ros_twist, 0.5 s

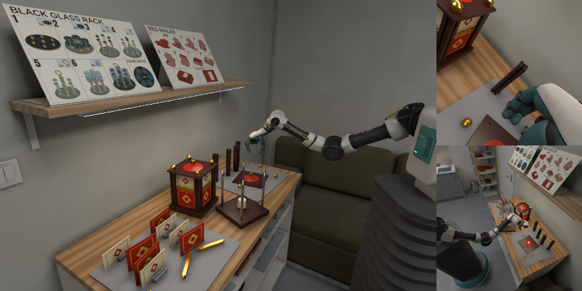R 608 -469 246, 0 -2 -100, 99 -16 1, 42, tips 15 18 124, 24 76 126, 6 75 125, -10 40 66, -21 39 59. Base. Camera 623 836 724, 14 -93 -33, -99 -15 0

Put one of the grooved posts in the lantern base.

twist: {linear: {x: -0.008, y: -0.035, z: -0.039}, angular: {x: 0.01, y: 0.00, z: -0.12}}
gripper: {position: 0.043}
thumb: {thumb_x: 0.000, thumb_y: 0.000, thumb_z: 0.000}
index: {index_x: 0.000, index_y: 0.000, index_z: 0.000}
middle: {middle_x: 0.000, middle_y: 0.000, middle_z: 0.000}
ring: {ring_x: 0.000, ring_y: 0.000, ring_z: 0.000}
little: {little_x: 0.000, little_y: 0.000, little_z: 0.000}
cmd_vel: {linear: {x: 0.000, y: 0.000}, angular: {z: 0.000}}
